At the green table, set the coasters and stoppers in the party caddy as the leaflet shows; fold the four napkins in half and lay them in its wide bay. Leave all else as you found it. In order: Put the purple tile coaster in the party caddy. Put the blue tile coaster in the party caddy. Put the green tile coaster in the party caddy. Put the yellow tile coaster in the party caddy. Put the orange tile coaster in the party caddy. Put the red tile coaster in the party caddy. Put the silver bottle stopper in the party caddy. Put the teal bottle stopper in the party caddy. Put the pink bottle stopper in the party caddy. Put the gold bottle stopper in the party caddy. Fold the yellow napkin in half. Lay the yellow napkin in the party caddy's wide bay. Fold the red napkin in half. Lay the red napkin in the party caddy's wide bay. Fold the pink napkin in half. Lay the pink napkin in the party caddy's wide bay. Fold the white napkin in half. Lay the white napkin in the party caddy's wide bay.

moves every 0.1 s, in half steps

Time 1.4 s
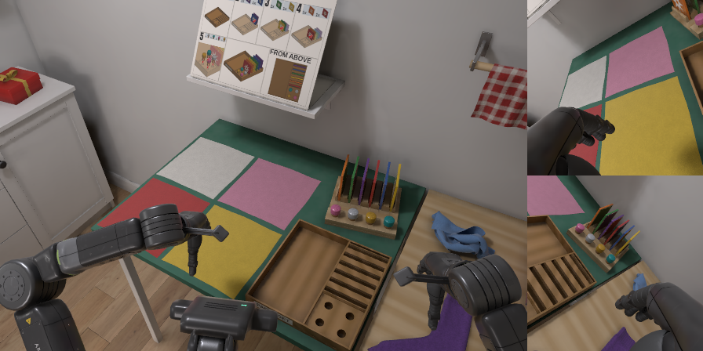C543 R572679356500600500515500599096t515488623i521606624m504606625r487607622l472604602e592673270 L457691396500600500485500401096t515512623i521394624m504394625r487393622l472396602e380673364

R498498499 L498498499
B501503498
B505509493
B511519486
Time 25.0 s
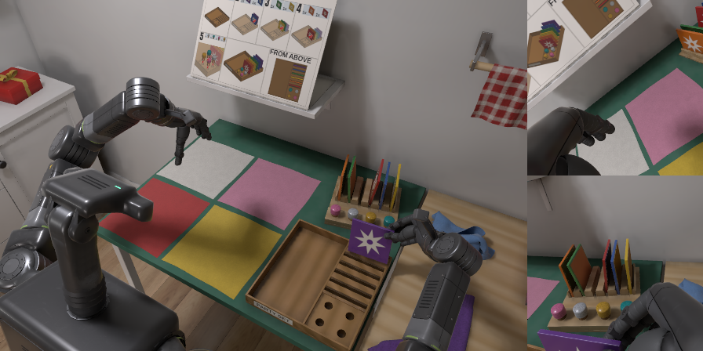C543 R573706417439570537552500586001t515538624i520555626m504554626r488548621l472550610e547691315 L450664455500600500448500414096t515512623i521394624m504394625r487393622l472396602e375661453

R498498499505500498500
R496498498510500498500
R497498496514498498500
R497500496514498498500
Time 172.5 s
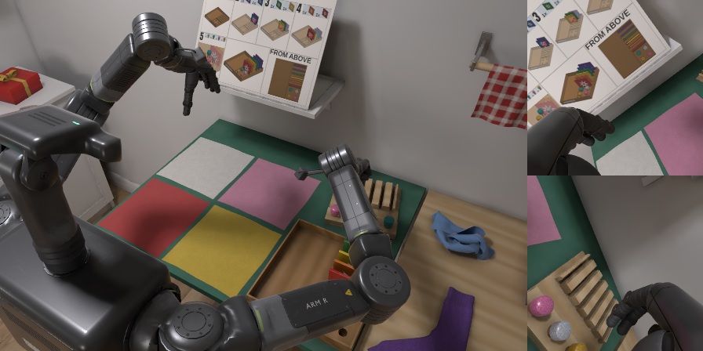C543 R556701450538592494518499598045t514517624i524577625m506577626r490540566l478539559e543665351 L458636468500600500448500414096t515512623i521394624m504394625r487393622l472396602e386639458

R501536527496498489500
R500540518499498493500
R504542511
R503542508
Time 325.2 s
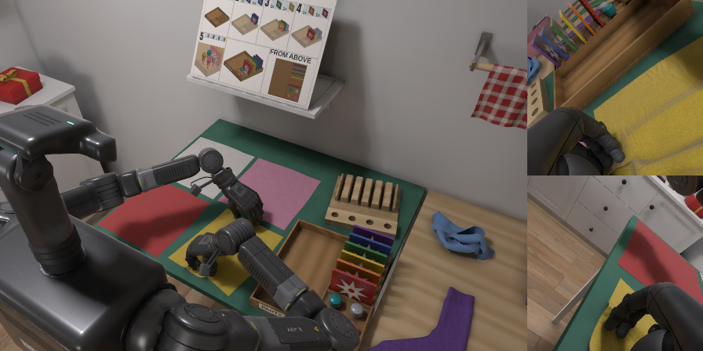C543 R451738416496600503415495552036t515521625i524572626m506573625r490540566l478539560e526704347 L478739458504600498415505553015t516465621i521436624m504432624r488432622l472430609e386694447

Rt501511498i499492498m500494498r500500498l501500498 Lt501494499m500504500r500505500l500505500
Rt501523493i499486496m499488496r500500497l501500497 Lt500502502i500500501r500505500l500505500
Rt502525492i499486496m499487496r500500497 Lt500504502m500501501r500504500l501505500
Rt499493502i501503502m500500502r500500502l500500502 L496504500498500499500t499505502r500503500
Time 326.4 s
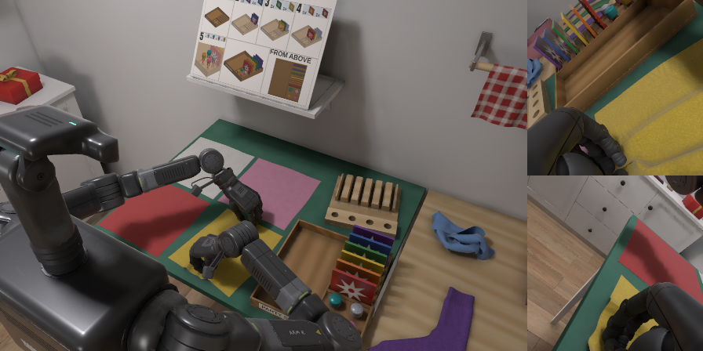C543 R453739416494600504415493553000t516543621i523557623m506557623r491540564l479539558e526704345 L479739457506600497415506553002t516458622i521441624m504440624r488443622l472441609e386694447

Ri502508503 Lt500503501i500502500m500502500
Rt499489503i502509503l500500501 Lt500505501i500500501m500501500
Rt499488503i501510503m500503501 Lr500501500l501501500
Rt499486504m500504502 Lt499504501
R500500500500500500500t499485504i501511503 L500500500500500500500
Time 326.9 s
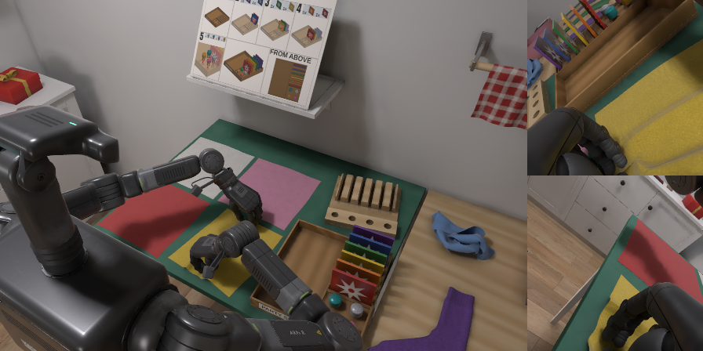C543 R453738416494600504415493553007t516538622i523560625m506562625r490540566l479539559e526704345 L479739457506600497415506553005t516461622i521442625m504441624r488445622l473443609e386694447

Rt499484504i502511503
R500502500t499485503i501507501m500501500
Rt498486502i500497499m500499499
Rt498486502i499494498 Lm500500501
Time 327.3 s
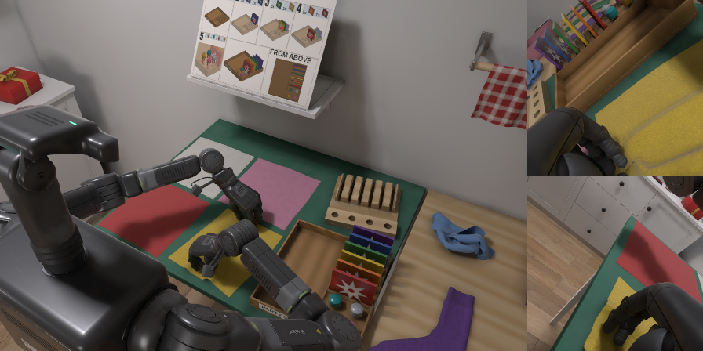C543 R453738416494600504415493553018t516532624i524567627m506563626r490540566l479539559e526704345 L479738457506600497415506553005t516462622i521442625m504441624r488445622l473443609e386694447

Rt498487502 Lt500503501
Ri499497499
Rt498488502 Lr500501500l500501500
Ri500499500 L498500499
R504500497 L498494499t499503501i500499500r500500499l499500500
R504492497t498487501i500501500m500501500 L498488499t499504501r500497500l500497500
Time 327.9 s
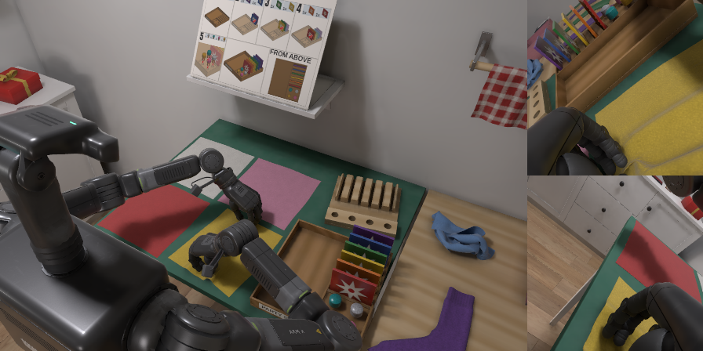C543 R453738416494600504415493553018t515529625i524562625m506563625r490540566l479539559e526704345 L479738457506600497415506553007t516463623i521441625m504441625r488446622l473444609e386694447

R504482497 L500478500t499506501i500496500m500497500r500492500l500493500
R502472496t499496500 L498470499t500502501i500499500m500499500r500494500
R504474495502500501500t501504499i500503500m500503500 L493472501499500497500t500506501i500494500m500494500r500491500l500492500
R507484494501500503500t501508499i500502500m500502500 L488482503t500502500i500498500m500498500r500497500l500497500
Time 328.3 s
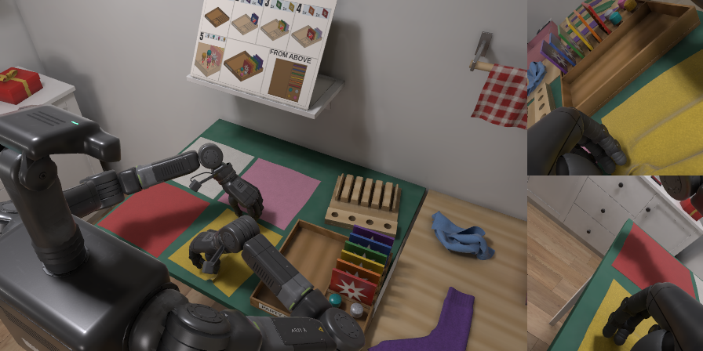C543 R454734416494600504415493553029t514520625i523564625m506564625r490540566l479539559e528702346 L479734457506600497415507553015t515468624i521438625m504438625r488438621l473436609e385692448

R511492494501500503500t501504499i500505500m500505500 L485492504497500496500t500506500i500494500m500494500r500494500l500494500
R513496495503500504500t501503499i500502500m500501500 L484496506t500502500i500498500m500498500r500498500l500498500
R513498495503500504500t501496500i500506500m500506500 L484498506497500496500t500505500i500495500m500495500r500495500l500494500
R514498493503498504500t500499500i500502500m500502500 L484496506497500496500m500497500r500497500l500497500
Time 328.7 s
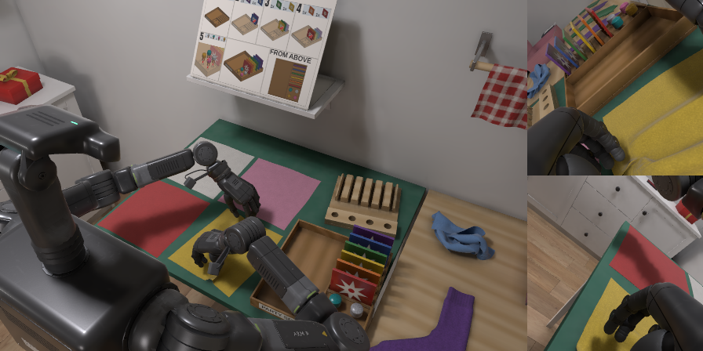C543 R456733415492600505416490553029t515525624i523568625m507568625r490540566l479539559e529701343 L476733459508600496415509553024t515473624i521433625m504433625r488433622l472431609e382693448

R514498493t500495500i500505500m500506500 L484496506497500496500t500506500i500495500m500495500r500495500l500495500
R514498493501500503500t500499500i500502500m500502500 L484496506497500496500t500504500
R513498495502500505500t500495500i500505500m500505500 L482498505497498496500t500505500i500496500m500495500r500495500l500495500
R514496493t500498500i500503500m500502500 L481496507497498496500i500496500m500496500r500496500
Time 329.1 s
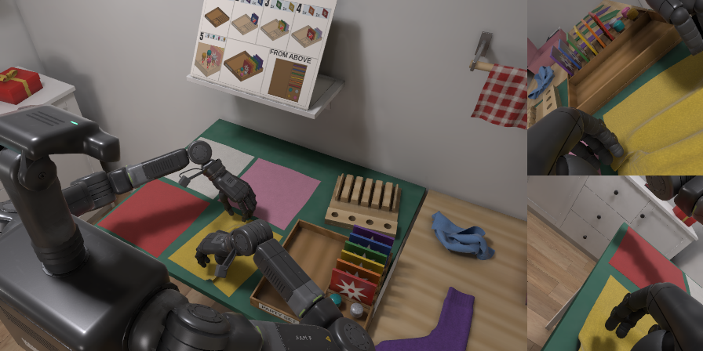C543 R459732414489599507415487552037t515521624i524573625m507573625r490540566l479539559e531701339 L473732460511599493415513552035t515478624i521428625m504428625r488427622l472426609e379694448

R512498493503500504500t500494500i500505500m500505500 L483496508497500496500t500505500i500495500m500495500r500495500l500495500
R512498493t500497500i500503500m500503500 L484498506499500497500m500496500l500496500
R513498495501500503500t500495500i500504500m500504500 L484498506499500497500t500505500i500496500m500496500r500496500l500495500
R511498496503500504500t500498500m500503500 L487498505497500496500t501503500i500497500m500496500r500496500l500495500
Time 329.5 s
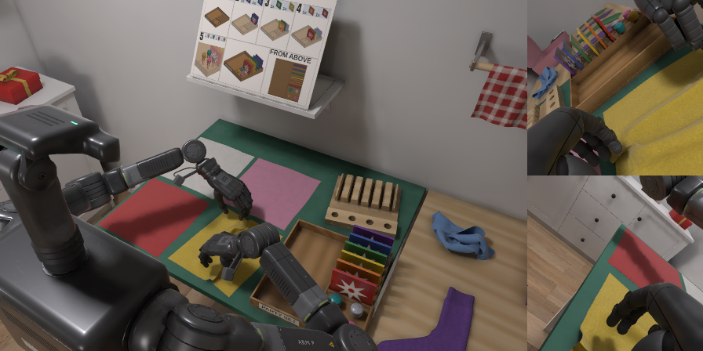C543 R462732413487599508416485552047t515516624i524578625m507578625r490540566l479539559e533700336 L470732462513599492416515551045t514483624i521423625m504422625r488422622l472420609e375694448

R509506495t500495500i500504500m500504500 L489504504t501505500i500495500m500496500r500495500l500496500
R506518496t500494500i500505500m500505500 L493516501t500506500i500494500m500495500r500494500l500495500
R502522496 L496522500m500496500
R499524497 L498524499
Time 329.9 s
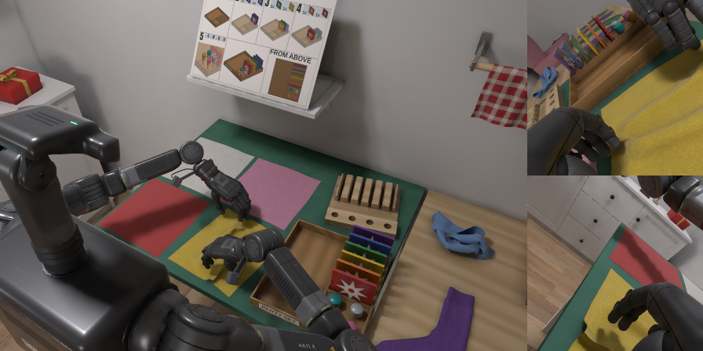C543 R463735412486599509416484552058t514510624i524583625m507583625r490540566l479539559e533700333 L468735462514599491416517551057t515489624i521417625m504417625r487416622l472414609e374695448

R501518498 L498518499501500498500
R502510496 L496510500
R505512494 L491506505
R511512492t501499500 L487506509
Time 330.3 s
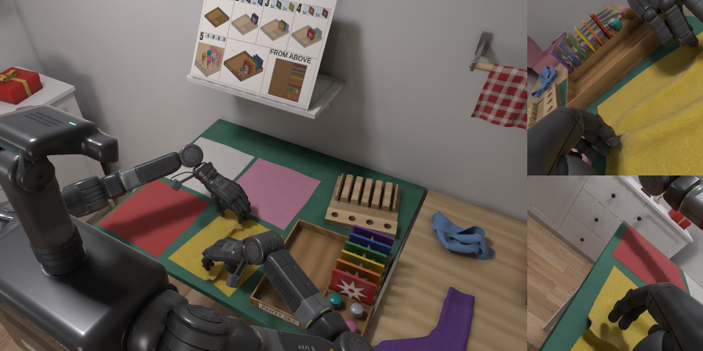C543 R464737412487599509416484552057t514512624i524584625m507584625r490540566l479539559e532701333 L468737463515599492416517552057t515488624i521416625m504416625r487415622l472413609e374696447

R514510489t501497500 L483506512t500503500
R516510485 L481504513t500506500
R516508485t501490501 L478504514t500509500
R517506483499500502500t501486501 L478504514t500510501
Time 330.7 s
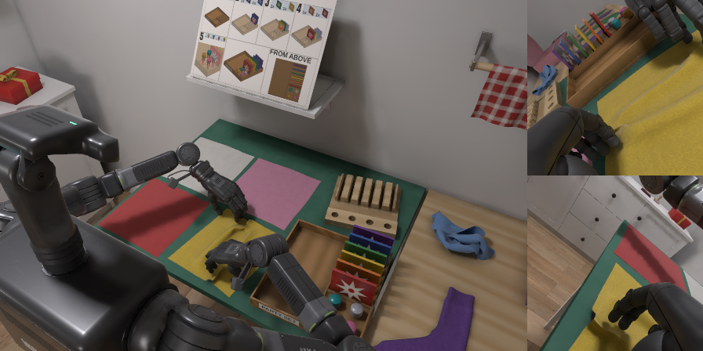C543 R466737410486599509416484552050t514519623i524584625m507584625r490540566l479539559e534700330 L465737465515598492416517552054t515485624i521416625m504416625r487415622l472413609e372696447

R519506483t502484501 L478504514t500511501
R519508483t502482501 L478504514t500512500
R518508486t502481501 L480506515t499512500
R517508488t502479500 L483506512t499512500
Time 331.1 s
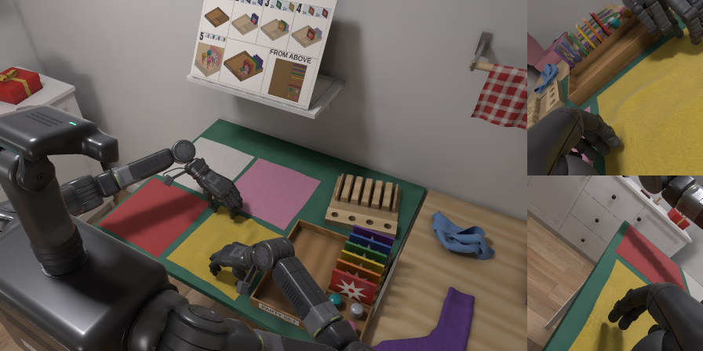C543 R469737408486599509416483551052t515517624i524584625m507584625r490540566l479539559e535698326 L461737467515598491416517552057t516488624i521416625m504416625r487415622l472413609e370696447

R514504489t502478500 L487502509
R509500491t502480499i500499500m500499500 L491496505t499512499
R504490495t502479498i500501500m500501500 L495486502t499512499m500499500
R500480500t502481497i500503500m500503500 L501474498t499511499i500497500m500497500r500498500l500499500e496484509
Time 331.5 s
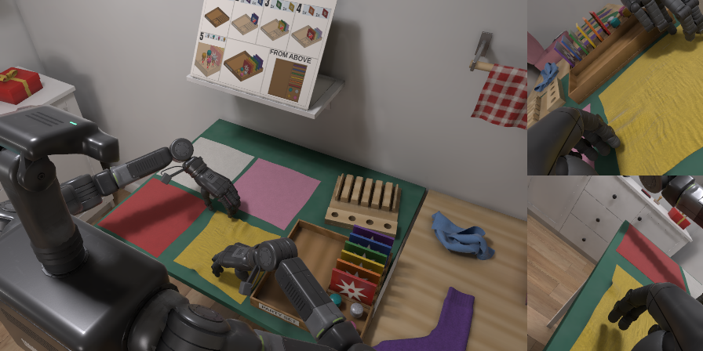C543 R471736407486599508416484551068t516501624i524584625m507584625r490540566l479539559e536697325 L460736469515599492416517551066t515497624i521416625m504416625r487415622l472413609e369695448

R489476504499500497500t500494499 L510472493501500503500t499500500r500497500l500498500e505484509
R476484509t498506501i500505500m500505500 L519482487503500504500t500496500i500496500m500496500r500496500l500496499e514490507
R468492512496500494500t498511502 L526494481504500506500i500496500m500496500r500496500l500496499
R465496514496500494500t499507501i500504500m500504500 L529496480504500506500t501497500i500498500m500498500r500498500
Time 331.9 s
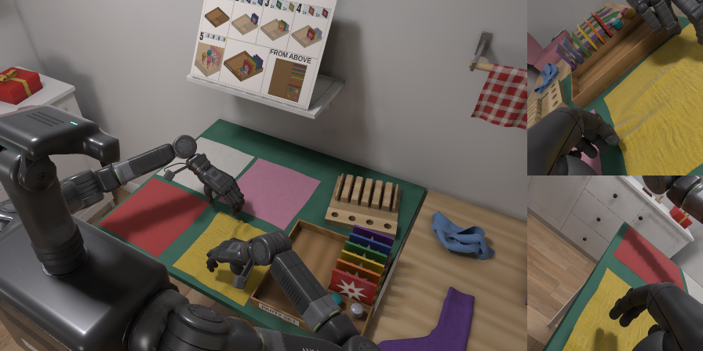C543 R467733409488599507416486552075t515499624i524589625m507589625r490540566l479539559e535698330 L463733467512599493415514552071t515497624i521411625m504411625r487411622l472410609e371693449

R465498514496500494500t500502500i500504500m500504500 L531498481504500506500t500502500i500496500m500496500r500496500l500495498
R465500514496500494500t500501500i500502500m500502500 L532498480504500506500t500499500i500500501m501500500r500499500l500499500
R466498515496500494500t500497500i500504500m500504500 L530498479504500506500t500504500i500495500m500495500r500495500l500496498
R467498513496500494500t500499500i500501500m500501500 L529498480505500504500t500501500i500499500m500499500r501500500l500499500
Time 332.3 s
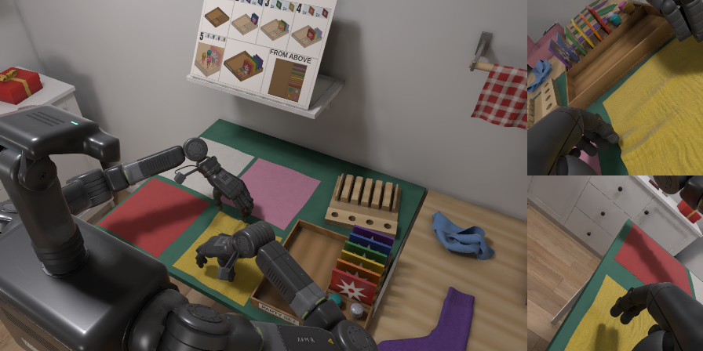C543 R460733412493600504415492552076t515501624i524593625m507593625r490540566l479539559e532700339 L470733463507600495415509552074t515498624i521409626m504409625r487408622l472407608e377692449

R467500513496500494500t500495500i500505500m500505500 L528498482505500504500t500505501i500495500m500494500r500495500l500495498
R465498514498500495500t500498500i500502500m500501500 L529500480504500506500t500503500i500498500m500500499r500499500l500499500
R467498513498500495500t500495500i500505500m500505500 L526498481504500506500t500505500i500495500m500495500r500494500l500496498
R475498510498500495500 L522498486t500504500i500496500m500496500
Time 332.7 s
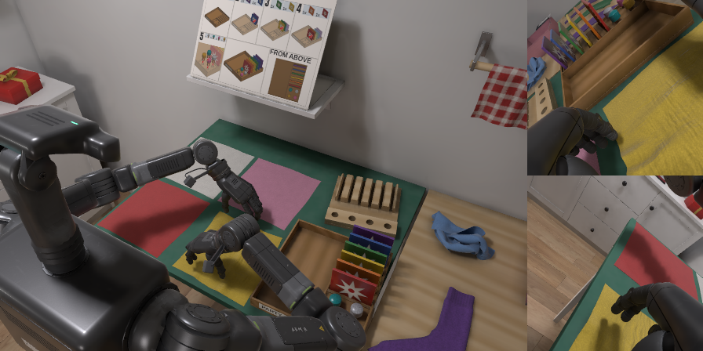C543 R454733415497600502415496552085t515497624i524597625m507596626r490540566l479539559e527702347 L475733459503600498415504552083t515503624i521404626m504405625r488404622l472404606e383691449

R484498506 L513498491501500503500
Lm500498500
hold
hold
hold
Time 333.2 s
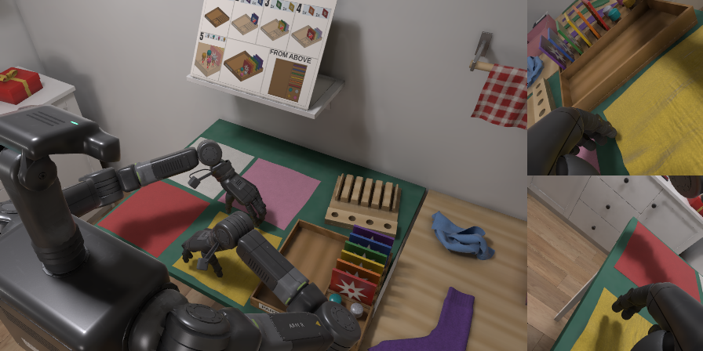C543 R452733416498600501415498552090t515494624i524599625m507599626r490540566l479539559e526702349 L477733458502600498415502552090t515506625i521400626m504401625r488401622l473403606e385691449

hold
R498500499 L497498501
Ll500497499
hold
hold
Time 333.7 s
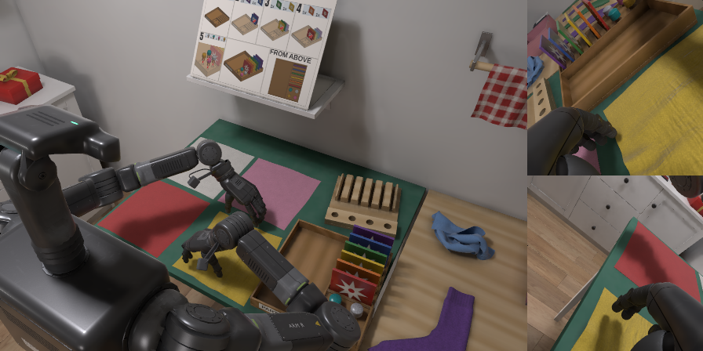C543 R452733416498600501415498552090t515494624i524599625m507599626r490540566l479539559e526702349 L477733459502600498415502552090t515506625i521400626m504401625r488401622l472401605e385691449

hold
Rt500499500i499501500m499501500r500499502
Rt500497500i499503500m499503500r499498515l501497507
Rt500495499i498505499m498505500r497514543l500502529
Rt500495499i498504499m498506500r497543553l497528547
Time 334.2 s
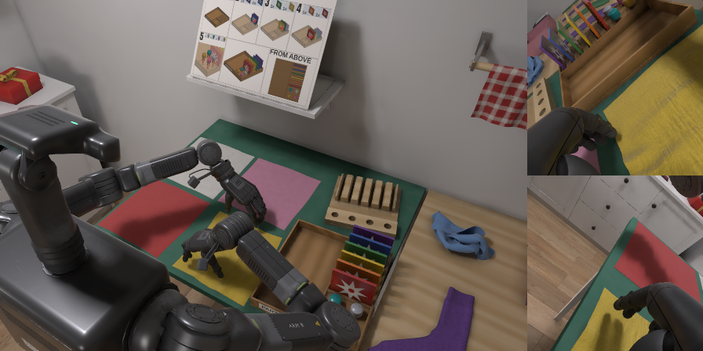C543 R452733416498600501415498552096t515491624i523603625m506602626r490538585l479536570e526702349 L477733459502600498415502552090t515506625i521400626m504401625r488401622l472401605e385691449

Rr498568537l493560536
Ri499502499r500548513l494561513
Rr501523499l496537496
Rr500509498l499514495
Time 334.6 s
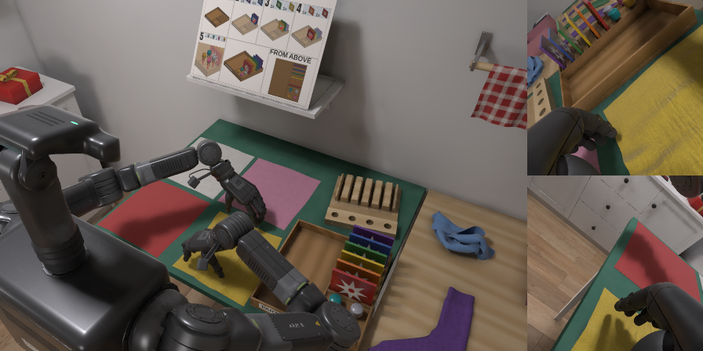C543 R452733416498600501415498552096t515488623i521602625m504606626r488601622l473601604e526702349 L477733459502600498415502552090t515506625i521400626m504401625r488401622l472401605e385691449

Rt500502501i500501500m500498500r500504499l499503498
R502500496 L500500496t500494501i500503501m500502500
R506502492i500501500m500498500r500499500 L500502491t500498500i500502500r500502500
R509504485 L502506486501500498500t500494501i500503500l500502501
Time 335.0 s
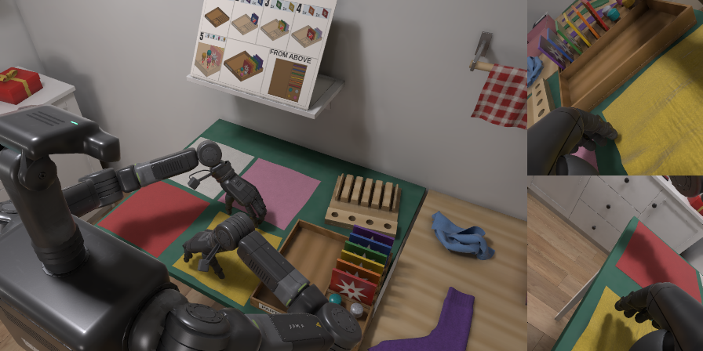C543 R453734415498600501415498552096t515490624i521603625m504604626r488604622l472600605e526702349 L477733458502600498415503552085t515503625i521403626m504402625r488402622l472401605e385691449

R513504482t500501501m500501500r500499500l500502499 L504508482t501483501i499508501m500505500r500504500l500504502
R513506482t500506502i500498501m500499500 L504508482t500498499i500502499m500503500l500502501
R512506484t500501501i501500500m500498500r500499500 L504506482t500498500i500501500r500504500l500503502
R512506484498500499500t500505501i500499500m500499500 L503508484t500487499i500508500m500506500
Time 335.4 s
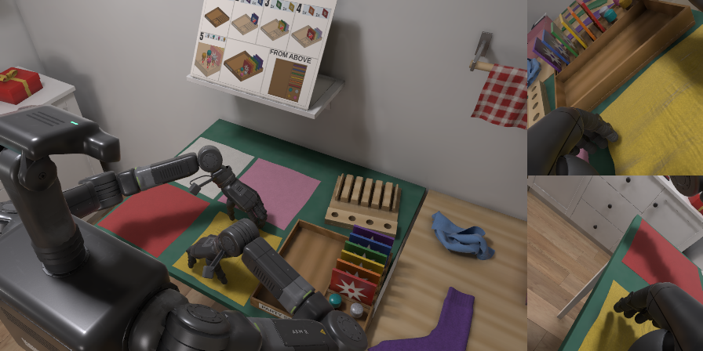C543 R455735411498600501415498552093t515494625i521601626m504603626r488603622l473601604e528702344 L478735454503600499415503552074t515496625i521407626m504406625r488406622l472405607e385693448

R512506484t500498500i500501500m500499500 L501508483t500502499i500502500m500503500r500502500l500502501
R508508488 L501510487501500498500t500497500i500502500
R504512491 L500510491t500510499i500496499m500499500
R500514496t500498500 L499512497t500506499
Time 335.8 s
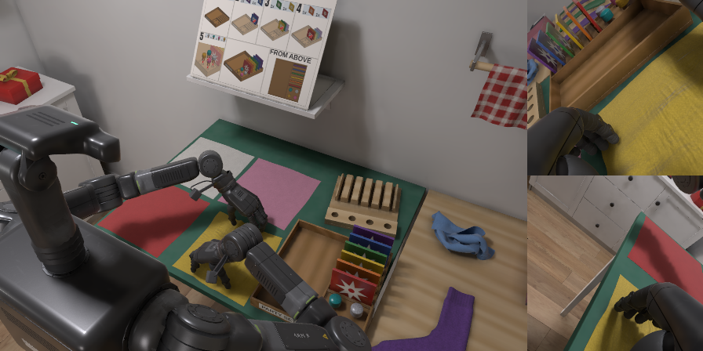C543 R457738409498600501415498552095t515492624i521602625m504602626r488603622l473601604e530702341 L479738452503600499415503552070t515494625i521409626m504409625r488407622l472406607e384695447

R499514497 L498512499
R498510499 L498512499
R500510500 L497514501t500504500
hold
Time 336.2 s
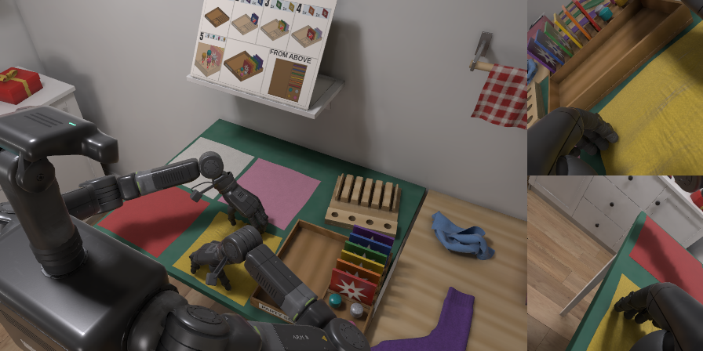C543 R457738409498600501415498552096t515491624i521602625m504602625r488603622l473601604e529702341 L479738452503600500415503552073t515497624i521408625m504409625r488407622l472406607e385695447

L495514502
L495514502t500504500
hold
R501510498t500502500i500498500m500499500r500498500l500499500 Lt500501500i500501500r500503500l500503501
R503510499t500509502i500497501m500498500r500494500l500496502 L496514503m500501500r500502500l500501501
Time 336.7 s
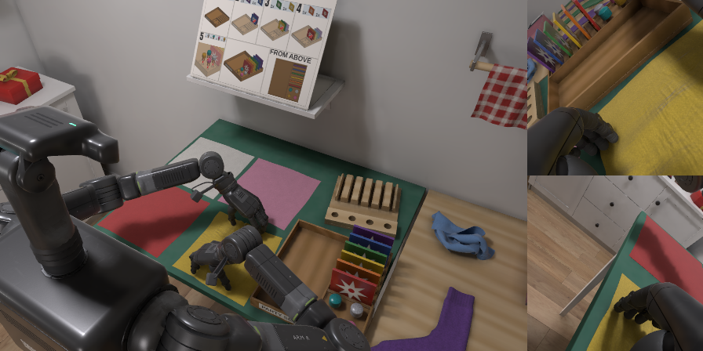C543 R457738409498600501415498552095t515491624i521601626m504602625r488602622l473599605e529702341 L479738452503600500415502552073t515497624i521409625m504409625r488409622l472408608e385695447

R504510497t500520503i500492502m500494500r500494500 L497514501496500498500t500499500i500503500m500502500r500502500l500502501
R505510498t501535503i500484503m500489501r500495500l499498501 Lt500493500i500504500r500505500l500504501
R505510498t502549499i499476503m500485501 L498514499t500497500i500502500m500502500r500502500l500502501
R505512498t503553495i499475501m500486500 L500514500t500491500i500504500m500502499r500505500l500504500
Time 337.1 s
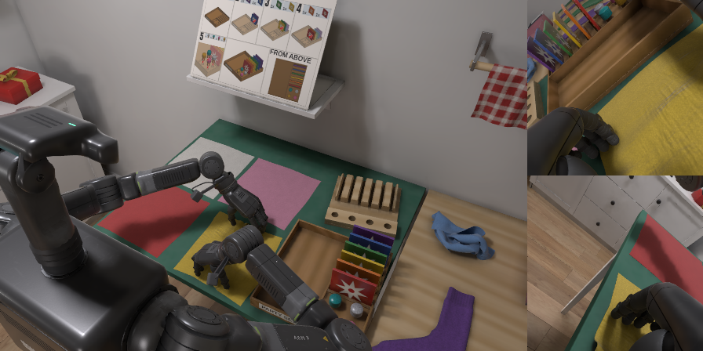C543 R458738409499600501415499552068t515506627i521588628m504590626r488596622l472595607e530702340 L479738452502600500415502552071t514497624i521412625m504411625r488412622l472411609e385695447

R504514497t503549491i499479499m500491499r500498500 L503514499t501481499i500508500m500505499r500504500l500504500
R501516498501498503500t504541489i500484497m500494499r500496500l500499500 L503512499497500496500t501495501i500501500m500501500r499502500l500501500
R501516498t504533483i500475492m500480497r500493500l500495502 Lt501482500i500506500m500504500r499504500l500503500
R509514495t501512493i501474492m500475497r500488500l500491502 L504512495t500497501i500499500m500502501r499500500l500499500
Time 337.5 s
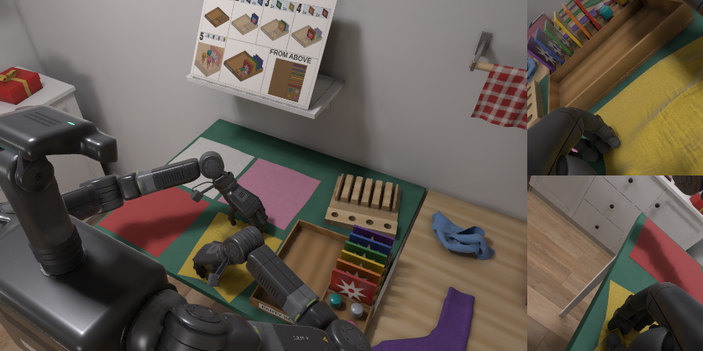C543 R457738409498600502414497551000t518556613i520569625m504573624r488590622l473590609e530702339 L479738452503600500414502552065t516496624i521418625m504415625r487416622l473415609e386695447

R512512493t500500499i501479494m500482498r500489500l500491501 L505514494t500486500i500506500m500503500r500505500l500505500
R512508493t498484508i500497500m500500501r499495500l500497500 Lt499498500i500499500r501500500l500499500
R510508493498500499500t497476510i500500501r499491500l499494500 L504512495t500482500i500507500m500503500r500505500l500505500
R510508493t497466509i500511502m500513502r500495500l500497500 L505512494495500496500t502463496i500515498m500508499r500504500
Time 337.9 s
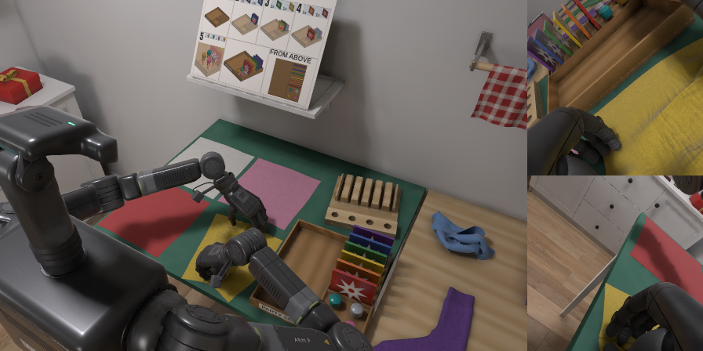C543 R459739408497600502414496552012t516540621i521566625m504567624r487579622l472581610e531702338 L480738452502600500414502552064t515498624i521422626m504418625r487420622l472418609e386695447

R511510496t498478505i500505501m500504501r500489500l500490500 L507512494t504446488i500524495m500512498
R509510495t499474503i501511501m500508501r500497500l500499499 Lt504444485i500522494m500513497r500504500l500504500
R511510496t499477503i501506500m500503501r500495500l500497499 L508514493i500516495m500514498r500508500l500508500
R511510494t499470502i501512500m500509501r500504500l500506500 L504506497t497532508i500480504m500493503r500499500l500499500
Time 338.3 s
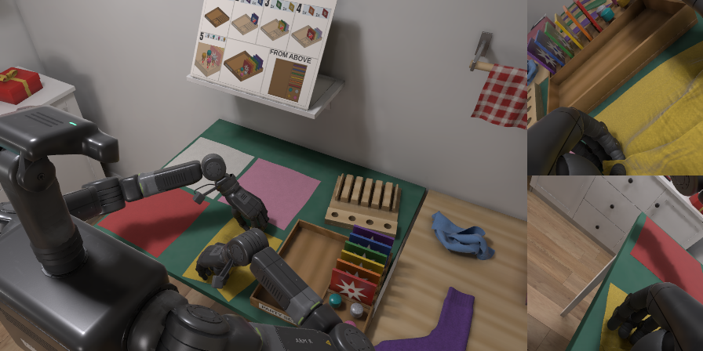C543 R460738408497600502414497552032t516528622i521576625m504575625r487573622l472577609e531701337 L481739451504600498414505552003t518454617i521440622m504432623r487427622l472425609e387696446

R510512493t499465500i500514499m500513500r500510500l501507500 Lt497540508i500477504m500489504
R509512495t499464499i500507500m500512500r500511500 L501506498t497541506i500474503m500486503
Rt500465498m500504500l500505500
R502500501500500500500t501472497i500498500m500499500r500502500 L502500501500500500500t499525501i500501500m500500499
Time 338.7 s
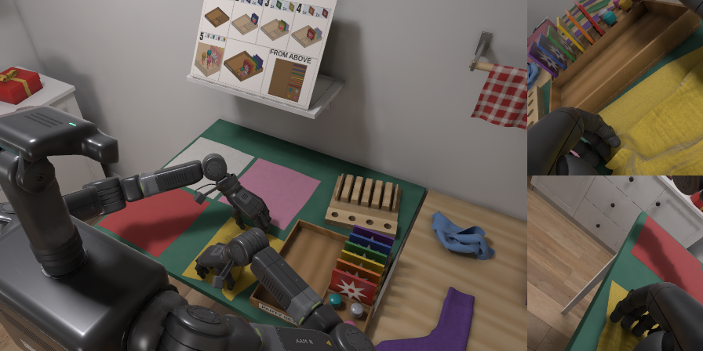C543 R460738407498600501414498552072t514499623i521585625m504586625r487584622l473585609e531701337 L483738450505600498415505552049t515480624i521415625m504418626r487422622l472420609e387696446

Rt502483498m500497500 Lt499523500i500506500m500503499
Rt501496499
Rt500516503 Li500503500
Rt500521503 Lt500505500
